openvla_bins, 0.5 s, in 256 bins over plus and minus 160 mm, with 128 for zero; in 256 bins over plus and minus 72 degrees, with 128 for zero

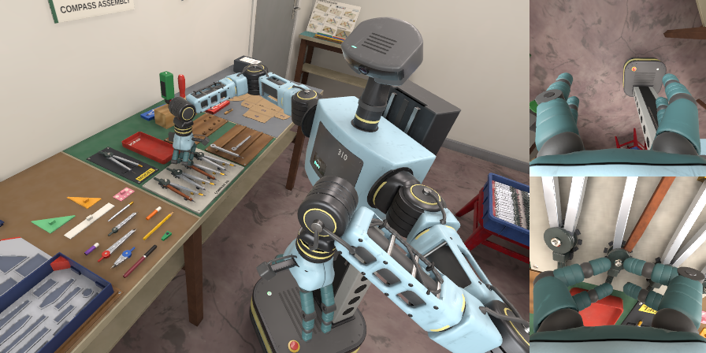R -296 -49 1164, -12 77 62, -11 61 -78, 13, tips 19 -15 109, 19 14 108, -19 15 109, -19 -14 109. L 60 213 560, -12 77 62, -39 -61 69, 112, tips 19 66 131, 19 -66 131, -19 -66 131, -19 66 131. Base. Camera 731, 11 -77 -62

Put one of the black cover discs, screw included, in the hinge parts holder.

126 131 130 130 120 138 71 128 122 128 128 132 127 128 134 128 128 123 128 128 128 128 128 128 128 255 128 128 128 128 128 128 128 128 128 128 128 128 128 128 128
